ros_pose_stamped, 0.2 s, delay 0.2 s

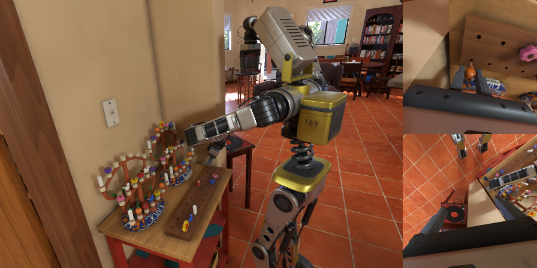R 327 -97 1329, 0 0 -100, 0 100 0, 110. L 458 94 822, 38 18 -91, -43 90 -1, 25. Base. Camera -334 864 1456, 68 -62 -38, -69 -72 -6
right_pose: {position: {x: 0.3273, y: -0.0974, z: 1.3287}, orientation: {x: 0.000, y: 1.000, z: 0.000, w: 0.000}}
right_gripper: {position: 0.1100}
left_pose: {position: {x: 0.4578, y: 0.0936, z: 0.8216}, orientation: {x: -0.215, y: 0.952, z: 0.045, w: 0.211}}
left_gripper: {position: 0.0248}
base: {forward: 0.0000, left: 0.0000, turn_left: 0.000}

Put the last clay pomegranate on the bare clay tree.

right_pose: {position: {x: 0.3272, y: -0.0973, z: 1.3288}, orientation: {x: 0.000, y: 1.000, z: 0.000, w: 0.000}}
left_pose: {position: {x: 0.4530, y: 0.1538, z: 0.8870}, orientation: {x: -0.216, y: 0.952, z: 0.045, w: 0.211}}
left_gripper: {position: 0.0218}
